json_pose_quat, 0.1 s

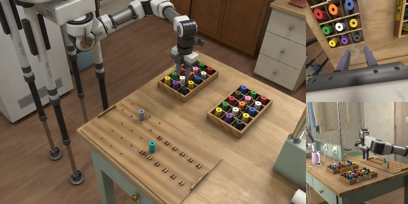R 694 194 1043, 0 0 -100, 100 0 0, 39. Base. Camera 1325 -674 1874, -50 53 -69, 73 69 1
{"arm": {"position": [0.694, 0.194, 1.043], "rotation": [0.001, 0.706, 0.708, 0.001], "gripper": 0.039}, "base": [0.000, 0.000, 0.000]}

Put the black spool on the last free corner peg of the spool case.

{"arm": {"position": [0.682, 0.155, 1.068], "gripper": 0.045}}
